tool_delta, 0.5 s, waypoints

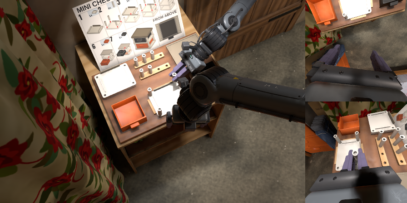R 18 1021 562, -71 60 -37, -47 0 88, 15. L 46 891 322, -7 99 11, 100 7 2, 94. Base. Camera 1887, -6 91 41, 100 7 0

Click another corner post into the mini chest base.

R479413497510500492485 L500500500 B500500500
